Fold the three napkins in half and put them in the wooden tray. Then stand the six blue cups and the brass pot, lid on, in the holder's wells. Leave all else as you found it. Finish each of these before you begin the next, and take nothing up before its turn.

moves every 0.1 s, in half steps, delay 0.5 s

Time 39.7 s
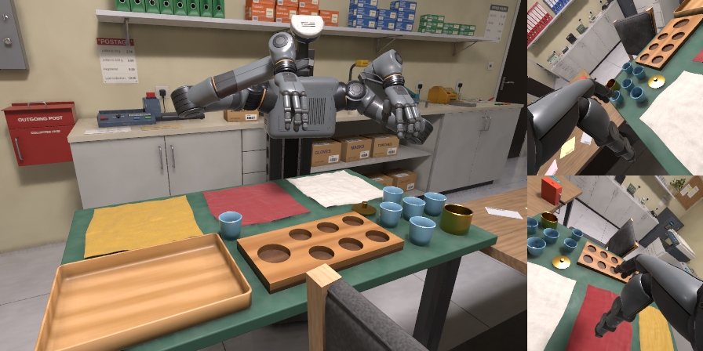C520 R518535467500600500517500401096t517487622i529606624m506607625r482607621e434526512 L596544489499600500483500599096t517513622i529394623m506393625r482393621e648557553

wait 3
R500502500e497494503 Le501494508
Re495488504 L500502500e502490514
Re494486507 Le503488518
Re494486507 Le503486518
Re492482507 Le504482520
Re493480509 Le504480524
Re493478509 Le504478526
Re491476510 Le502476527
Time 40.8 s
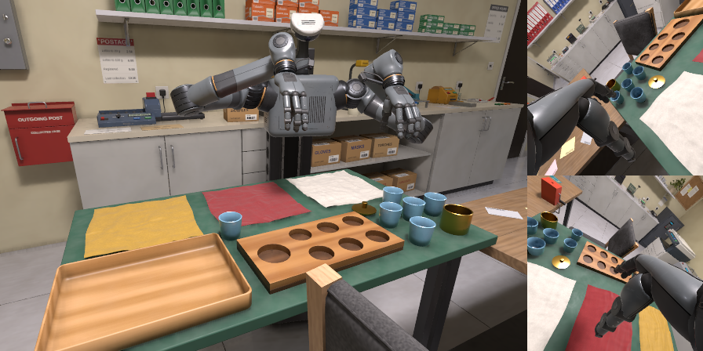C520 R518535467500600500516500401096t517487622i529606624m506607625r482607621e433524513 L596544489499600500483499599096t517513622i529394623m506393625r482393621e648555555

Re491474510 Le497482525
Re493474509 Le495484524
Re495476509 Le497480525
Re495476509 Le500474526
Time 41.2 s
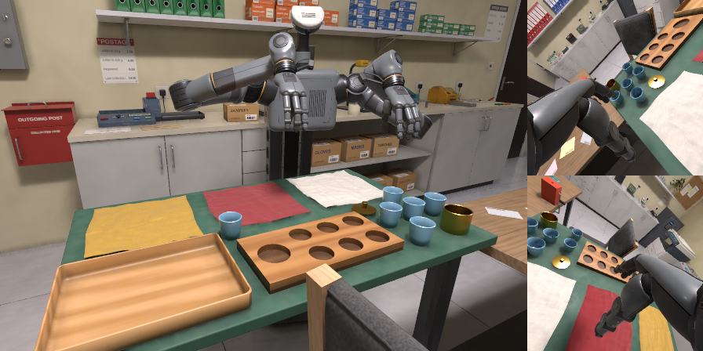C520 R518535467500600500517500401096t517487622i529606623m506607625r482607621e432519515 L596544489499600500483499599096t517513622i529394623m506393625r482393621e649550560

Re495476509 Le500472526
R500500500e495474509 Le500470526
Re495474509 Le502468525
Re497476508 Le501468523
